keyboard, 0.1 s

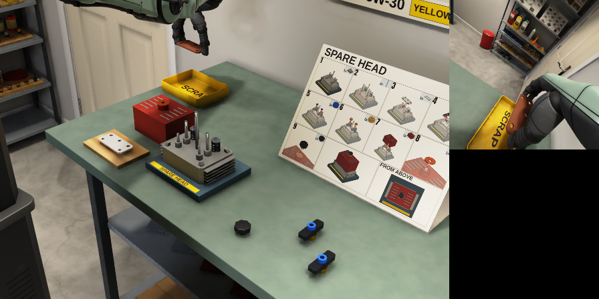R -97 621 1584, 0 100 0, -67 0 74, 96, tips 19 -1 149, 30 114 150, 8 114 150, -14 51 67. Base. Camera 785, 0 53 85, 100 0 0

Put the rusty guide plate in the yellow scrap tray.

> a1 f5 i1 l1 x15
